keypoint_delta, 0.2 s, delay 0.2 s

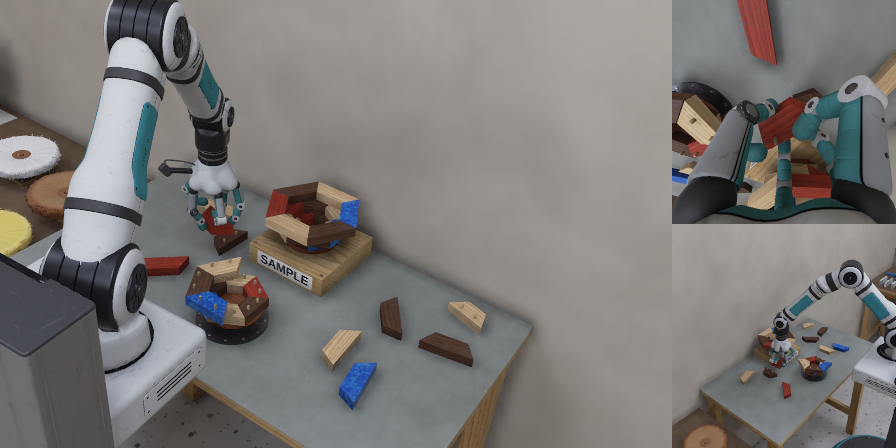R -187 931 1310, 0 100 1, 79 0 62, 45, tips 0 -26 152, 26 -8 108, 19 27 150, -19 27 150, -25 -9 108. Base. Camera 1048, 5 58 82, 100 -8 0

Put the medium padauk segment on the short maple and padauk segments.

R567479422521500501485500496t500503499i500500500m499498499r500498499l500500500 B500500500
